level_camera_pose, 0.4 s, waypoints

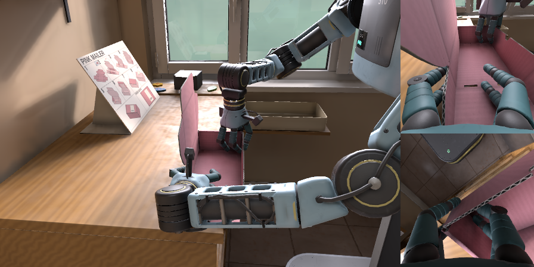R 95 421 820, 5 100 6, -70 8 -71, 6, tips 19 -19 129, 19 4 128, -19 18 129, -19 -17 129. L -18 411 639, 16 33 93, 98 2 -17, 55, tips 18 36 131, 19 -35 131, -19 -36 131, -19 35 131. Base. Camera 1181, -1 41 91, 100 3 0
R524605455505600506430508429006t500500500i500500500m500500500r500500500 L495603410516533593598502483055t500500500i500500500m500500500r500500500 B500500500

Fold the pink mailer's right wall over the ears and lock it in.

R523606455505600506430508429010t500498500i500502500m500503500r500498500 L496606410514534593598505483054i500501501r500498502
